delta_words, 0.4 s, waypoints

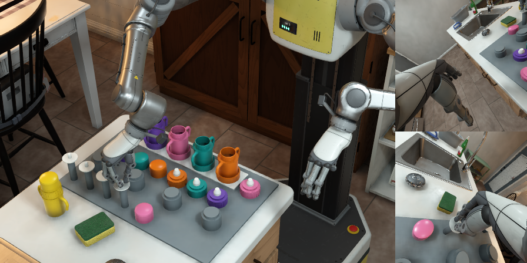R -250 1256 1341, 0 100 0, -90 0 -44, 3, tips 17 39 135, 26 58 136, 7 59 136, -11 43 72. L 280 1183 1253, -1 100 0, 63 0 78, 104, tips 9 10 133, 25 -112 135, 7 -113 135, -11 -113 131. Base. Camera 1366, -2 63 78, 100 3 0

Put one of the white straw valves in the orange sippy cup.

R up 6 close 3t502516494i497494496m499494496r500500496 L right 0 B500500500
